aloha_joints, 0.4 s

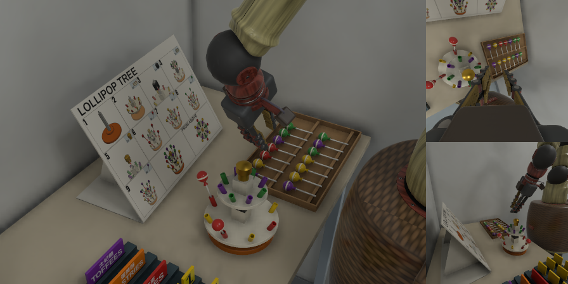R joints -33 -13 52 109 -42 52 68, 383 55 243, 14 -55 -83, -7 -84 54, 32. Torso joints 332. Base. Camera -51 712 788, 53 -61 -59, -76 -65 0
[-0.576, -0.218, 0.911, 1.910, -0.740, 0.906, 1.183, 0.24, 0.332, 0.000, 0.000, 0.000]

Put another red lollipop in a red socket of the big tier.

[-0.224, -0.005, 0.820, 1.788, -0.562, 0.869, 0.673, 0.25, 0.332, 0.000, 0.000, 0.000]
